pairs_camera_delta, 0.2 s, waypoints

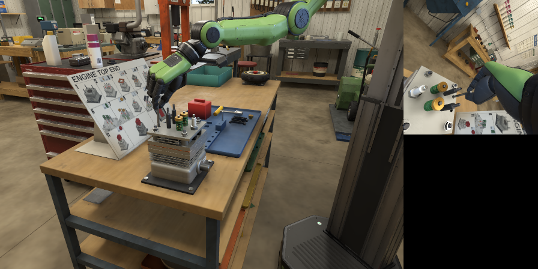R -116 -81 675, -37 78 51, -63 19 -75, 0, tips 15 39 124, 17 55 125, 7 45 64, -10 43 57. Base. Camera 1240, -1 -91 -42

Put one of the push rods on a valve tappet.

position x=+0 y=+1 z=+1 rotation rx=-0.1 ry=+0.0 rz=-0.1 grip=+1 thumb thumb_x=+1 thumb_y=+6 thumb_z=-2 index index_x=+1 index_y=-7 index_z=-2 middle middle_x=+0 middle_y=+0 middle_z=+0 ring ring_x=+0 ring_y=+0 ring_z=+0 | base forward=+0 left=+0 turn_left=+0.0
